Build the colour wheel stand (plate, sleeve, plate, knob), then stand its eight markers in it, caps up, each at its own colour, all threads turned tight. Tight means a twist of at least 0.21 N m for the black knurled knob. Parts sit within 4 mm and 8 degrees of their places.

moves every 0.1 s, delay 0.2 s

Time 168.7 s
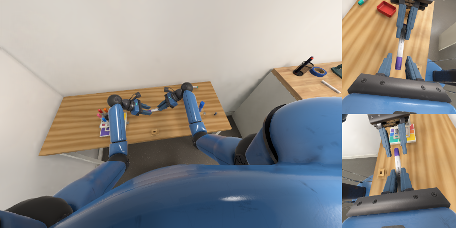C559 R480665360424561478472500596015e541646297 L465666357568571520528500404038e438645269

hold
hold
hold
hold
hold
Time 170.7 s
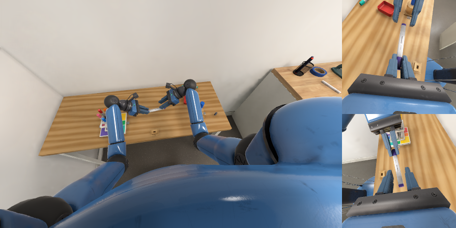C559 R482656362423563493491500600034e542648291 L458663353566571523525507404015e436647264

R492497496499529495500 L463485483531514518500
R494499497499524496500 L465487485530513521500
R494500497499518498500 L466488486528513524500
R495500495499510499500 L465488486526514527500
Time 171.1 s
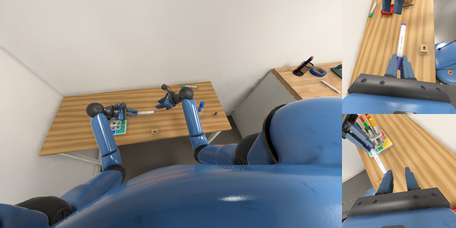C559 R478654361433569527537500593034e542652279 L441657346556571542502550414015e436651253

R496500495 L464487485523514529500
R498500497500501500500 L464487484520514531500
L463488485517514532500
L463488486514514534500
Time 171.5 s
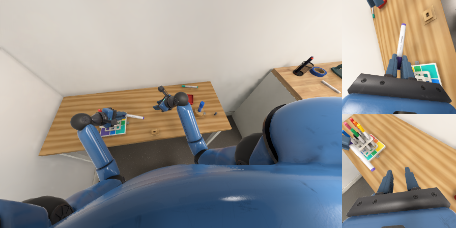C559 R476654359438571535549500587034e542652275 L425651339537571560460570441015e437653244

L462488486511513535500
L461489486508513536500
L458490487505514536500
L453490489502513535500
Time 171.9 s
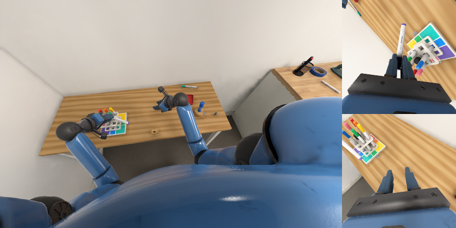C559 R476654359438571535549500587034e542652275 L408646332513571569418547467015e438653240

L455494497500510528500
L465502511499506517500
L477507518499502508500
L490507516499500503500
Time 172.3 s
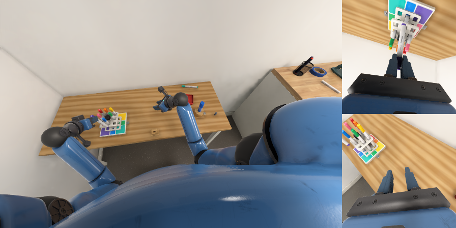C559 R476654359438571535549500587034e542652276 L391642329494571571402508483015e436653242

L498504510
hold
hold
hold
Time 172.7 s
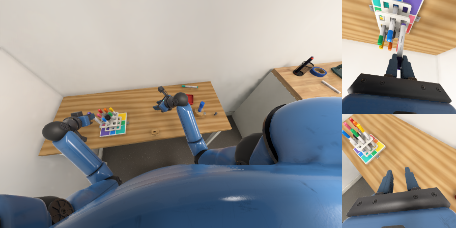C559 R476654359438571535549500587034e542652275 L384645335489571570401500485015e433652246

hold
hold
L500504501
L500507501501500500500
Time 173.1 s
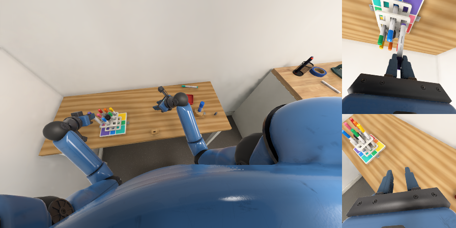C559 R476654359438571535549500587034e542652276 L384645335489571570401500485015e433652246

L500510500
L500511499
L500514499
L500518500
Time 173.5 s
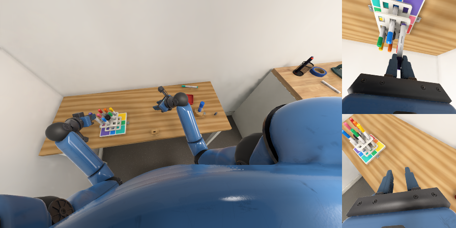C559 R476654359438571535549500587034e542652275 L384649335490570570401500485015e434652244

L500522500
L500524500
L501522499
L501518499
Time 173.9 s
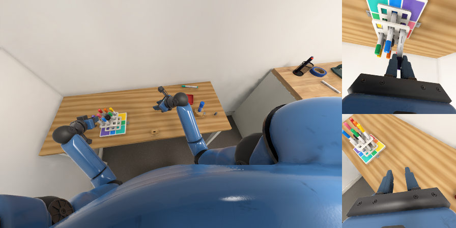C559 R476654359438571535549500587034e542652275 L384658335490570570401500485015e438653240

L500512500
L500507500
L500504500
hold
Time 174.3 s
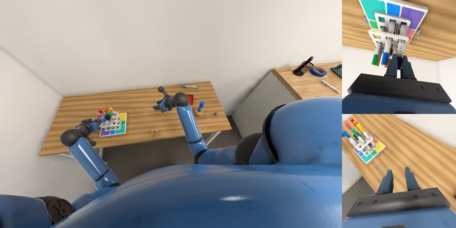C559 R476654359438571535549500587034e542652275 L384664335489570570401500485015e439653238

hold
L500500500
hold
hold
L500500500500500500510
L500500500500500500508
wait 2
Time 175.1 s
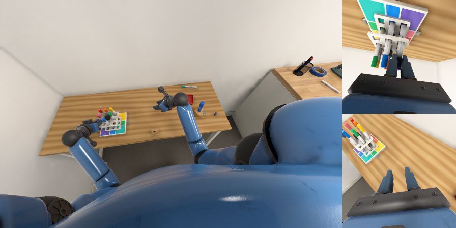C559 R476654359438571535549500587034e542652275 L384666335489570570401500485015e440653238

hold
hold
R503499502501499499500 L501496498
R509497505504497497500 L501489495
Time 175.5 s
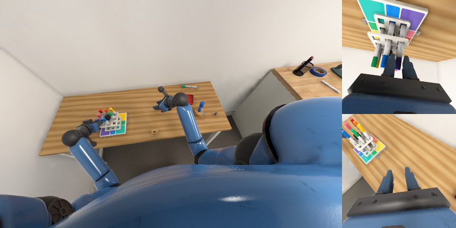C559 R476654359438571535549500587034e542652275 L384666335489570570401500485023e440653238

R517493512509493492500 L500478490
R524489520516488485500 L498465485500498500500
R529487525520484479500 L488468485500488500500
R532487527521482475500 L472486488500474500500
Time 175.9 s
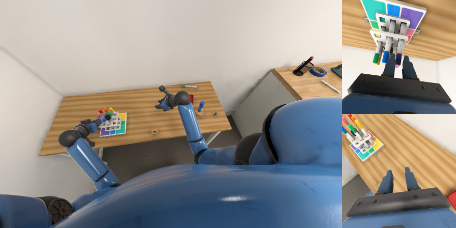C559 R482652363442572537542487590034e541652279 L384659332489570570401500485023e439653238

R534488527520481473500 L464500491499467500500
R536489526518479471500 L467505493499469500500
R538491524516479470500 L474504494500477500500
R539492522514479469500 L481502494500488500500
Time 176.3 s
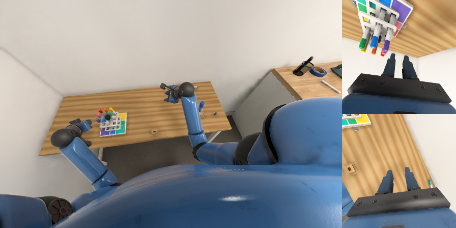C559 R496646374459578547503450586034e540649288 L372653327464571561414500448023e438653240

R541493520511478468500 L489501495500496500500
R542494518507478468500 L496501497500499500500
R542496516504477468500
R543498515502477467500
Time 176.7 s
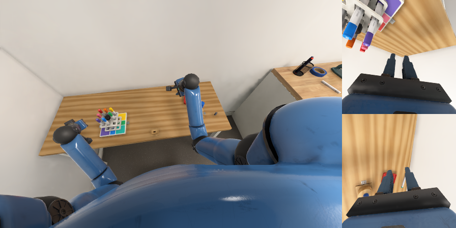C559 R514643384481583553450446568034e540646296 L365654325455571554424500435023e437653241

R544499512499477468500
R544500509496477468500
R544502507493476469500
R543503505490476470500
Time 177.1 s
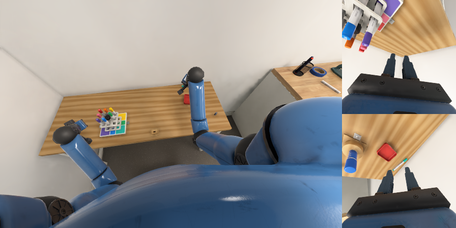C559 R534642390505586551411480542034e542644301 L365654325454571554424500435023e437653240

R543505503487476471500
R543506501485476472500
R542507498482476473500
R541509496480477474500
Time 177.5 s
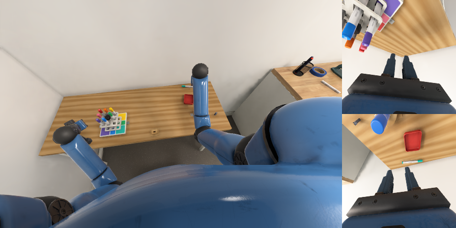C559 R551644392524587543403522510034e544642304 L365654325454571554424500435023e437653241

R540510495478477477500
R539511493476477478500
R538512492474477480500
R538514490473478482500
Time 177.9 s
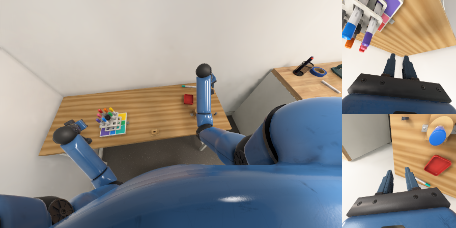C559 R569648391545584530423553465034e547641306 L365654325454571554424500435023e437653241

R537515489472478483500
R535516488470479485500
R532515489472481488500
R528515489476484490500
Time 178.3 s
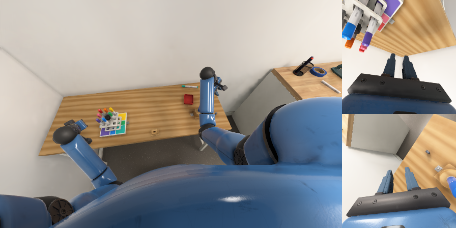C559 R586654387561578514458546422034e550642306 L365654325454571554424500435023e437653241

R522512492482489493500
R516507496489493496500
R510503499
R503501499499499500500
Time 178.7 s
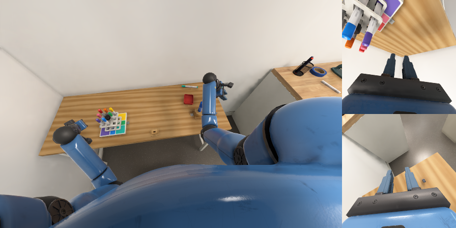C559 R600661382571571501485516402034e553642305 L365654325454571554424500435023e437653241

hold
hold
hold
B502501501
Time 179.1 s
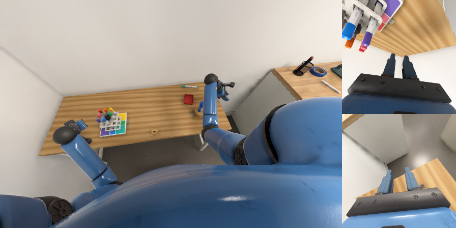C559 R601662382571570501487514402034e553642305 L365654325454571554424500435023e437653241

B506503504
B512505509
B518508513
B524511516
B529513519
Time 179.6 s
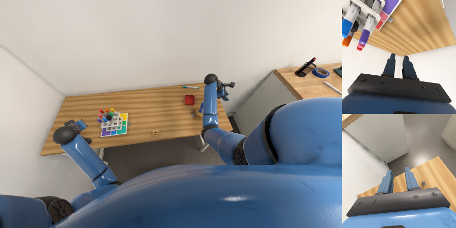C559 R601662382571570501487514402034e551642307 L365654325454570554424500435023e435653242

B532514522
B533515524
B533516524
B532516523
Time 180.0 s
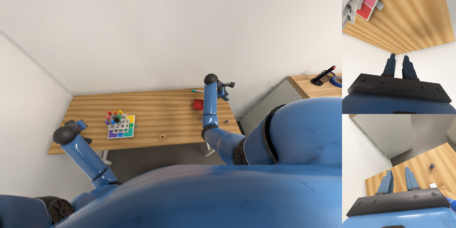C559 R601662382571570501487514402034e553642305 L365654325454571554424500435023e437653241

B531514521
B528513520
B524511517
B518508513
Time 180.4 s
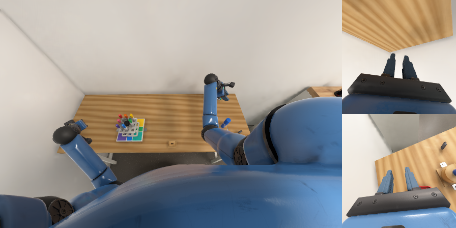C559 R602662382571570501487514402034e552642306 L366654325455571554424500435023e437653241

B513505509
R502499498500500500500 B507503505
hold
hold
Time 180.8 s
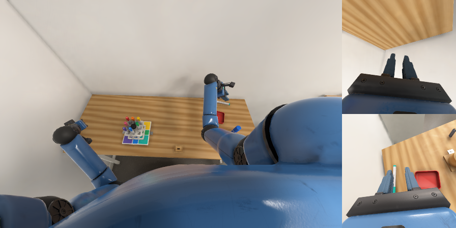C559 R602662382571570501487514402034e554642304 L366655324455571554424500435023e438653240

hold
hold
hold
hold
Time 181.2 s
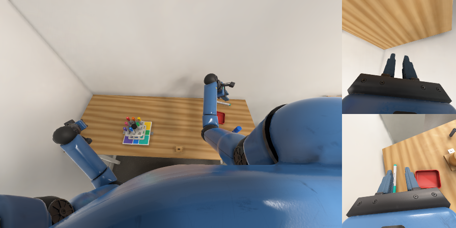C559 R601662382571570501487514402034e553642305 L365654325454571554424500435023e437653241

R497501505500500500492
R494504510
R490515515500498500500
R487527520501496500500
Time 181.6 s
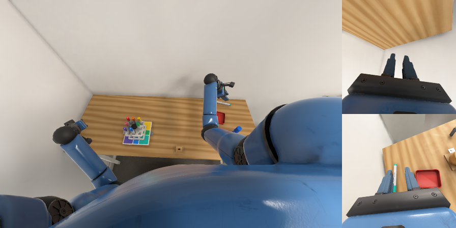C559 R601662384571570500487514402034e553641307 L365654325454571554424500435023e437653241

R487536521501495500500
R488539521501495500500
R490535518501496500500
R494528514501497500500
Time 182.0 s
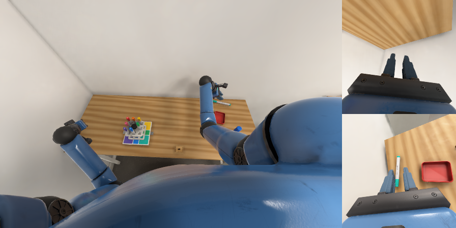C559 R595675392571570505493514401026e550639310 L365654325454571554424500435023e437653241

R497518511
R499509508501499501500
R499503504
hold
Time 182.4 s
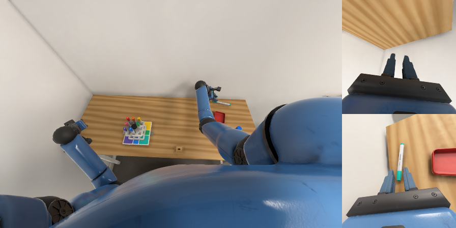C559 R593686398571570508496515401026e550636314 L365654325454571554424500435023e437653240

hold
hold
R504507501
R508514501
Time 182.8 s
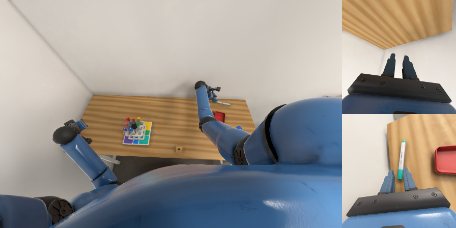C559 R593686399571570508496516401026e550636314 L365654325454571554424500435023e437653241

R509516501
R507515502
R505512502
R503508501
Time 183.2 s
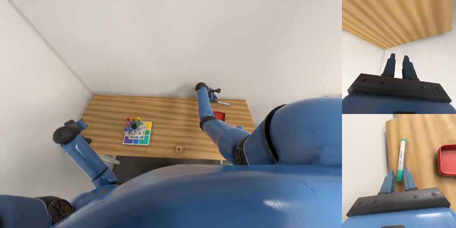C559 R596692399571570508496515401026e551634317 L365654325454571554424500435023e437653241

R502503500
hold
hold
R500500500500499500474
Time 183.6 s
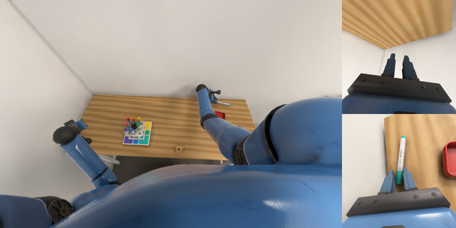C559 R597695400571570508496516401026e552633318 L365654325454571554424500435023e437653241

hold
hold
hold
hold
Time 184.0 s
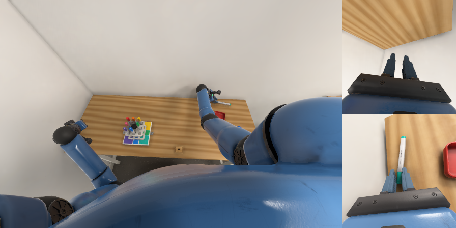C559 R597695400571570509497516401015e552634317 L365654325454571554424500435023e437653241

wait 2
R498493499
R494485496
R482480489502500500500
R469477482505499500500
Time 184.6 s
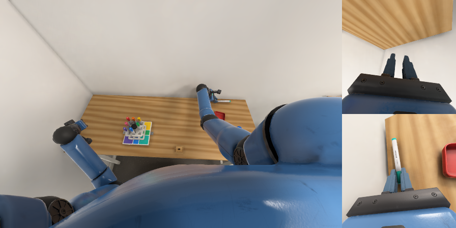C559 R596693399571570509497516401015e551634316 L365654325454571554424500435023e437653240

R460476477509497501500
R455477475513495503500
R453479474517492507500
R451480475520491510500
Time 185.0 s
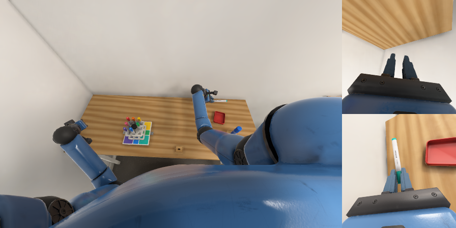C559 R579682390568570522501529404015e546646297 L365654325454571554424500435023e437653241

R450481476521490514500
R449481476520489518500
R447482475518489521500
R446482475515489524500
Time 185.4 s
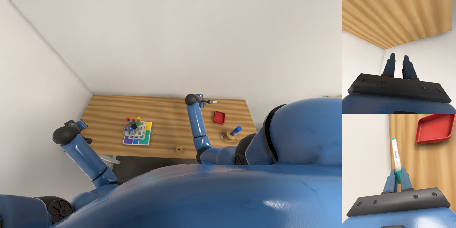C559 R557673379547570553506557418015e546653273 L365654325454571554424500435023e437653241

R446482474511489526500
R445483473507489527500
R444483472503489528500
R444483471499489528500
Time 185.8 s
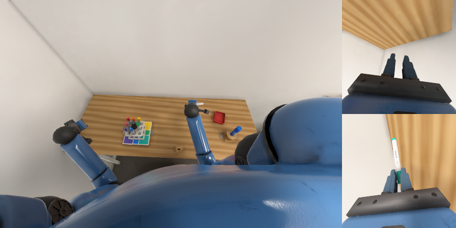C559 R533665367510571570493571430015e551654256 L365654325454571554424500435023e437653241

R444483470495489528500
R444484469491489527500
R444484468487489525500
R445484467483488523500
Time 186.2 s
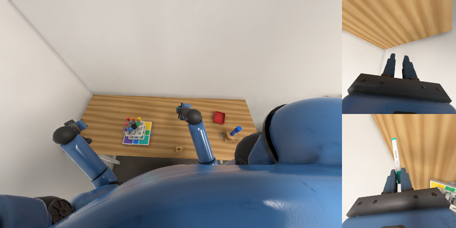C559 R508658353470571564477560423015e553653250 L365654325454571554424500435023e437653241

R445484466480488521500
R446484466478489517500
R446485466478490513500
R447485466480491509500
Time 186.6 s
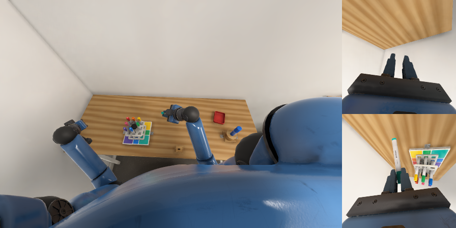C559 R485651338440571536478528407015e550654258 L365654325454571554424500435023e437653241

R449486468483493506500
R451488471487495503500
R455492476492497502500
R462496484
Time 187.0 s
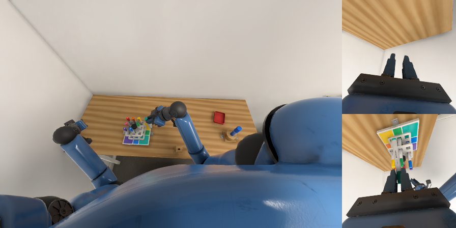C559 R465646326431571513485504401015e544653267 L365654325454571554424500435023e437653241

R474500492498499501500
R485503498
R493503501
hold
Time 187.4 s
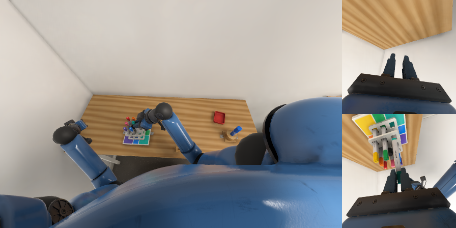C559 R450645320430571507488498401015e537652272 L365654325454571554424500435023e437653241

hold
hold
R500504500
R500508500
R501510500
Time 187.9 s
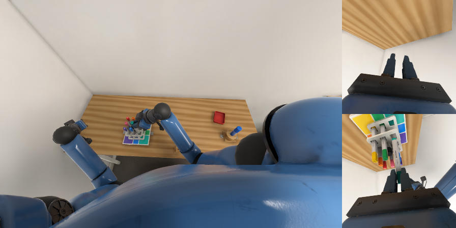C559 R450645320429570507488498401015e537652272 L365654325454571554424500435023e437653241

R501511500
R500514500
R500517500
R500522500
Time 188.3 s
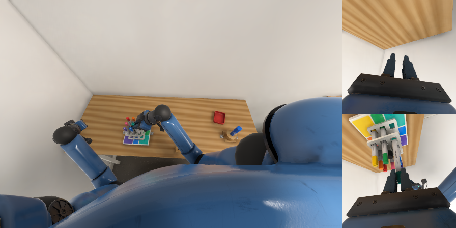C559 R450650320430571507488498401015e540653269 L365654325454571554424500435023e437653241

R500525500
R500522500501500501500
R500518499
R500512500
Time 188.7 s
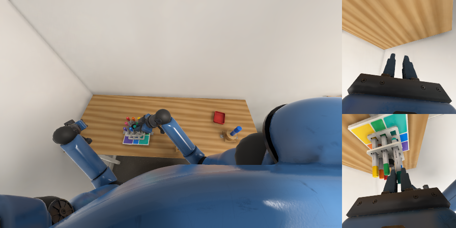C559 R450660320430571507488498401015e544653266 L365654325454571554424500435023e437653241

R500508500
R499505500
R499502500
hold
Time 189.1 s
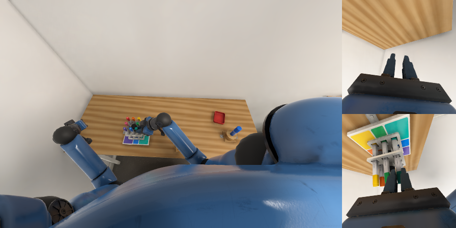C559 R450665320429570508488499401015e545654264 L365654325454571554424500435023e437653241

hold
R499501500500500500510
R499501500500500500508
hold
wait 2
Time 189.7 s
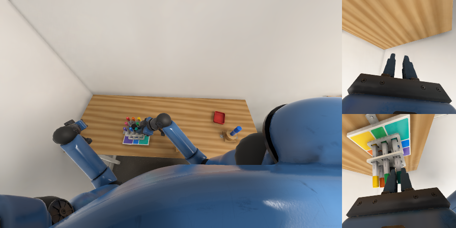C559 R450666320429570508488499401020e545654264 L365654325454571554424500435023e437653241

hold
R502495500 L500499500500500500540
R505489499 L500499500500500500540
R510477499 L500500500500500500540
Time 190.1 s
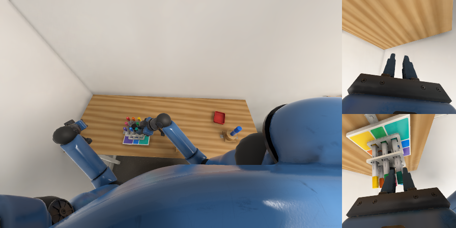C559 R450665320429570508488499401023e545654264 L365654325454571554424500435023e437653241

R516464499 L500500500500500500540
R520456505 L501500499500500500540
R523453514 L501500499500500500537
R525458520500500500540 L500500500
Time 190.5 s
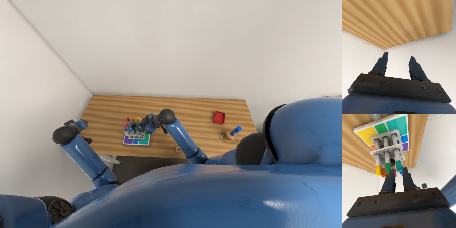C559 R456651321429570508488499401023e543653267 L365654325454571554424500435063e437653241

R525469522499500500540
R521480519499500499540
R516490513500500499540
R510497506500500500540
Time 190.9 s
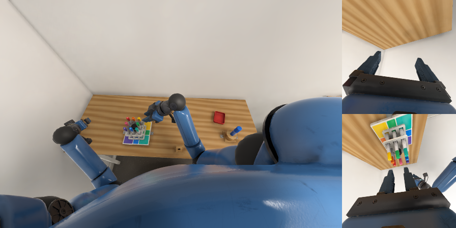C559 R466637328429570507488498401035e539652275 L365654325454571554424500435094e437653240

R504499501500500500537
R500500500
hold
hold
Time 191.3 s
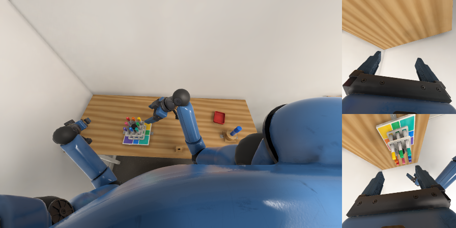C559 R469636331429570507488498401094e539651278 L365654325454571554424500435094e437653241

hold
hold
hold
hold
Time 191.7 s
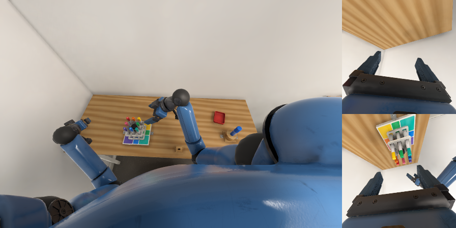C559 R469636331429570507488498401094e539651278 L365654325454571554424500435094e437653240

hold
hold
hold
hold
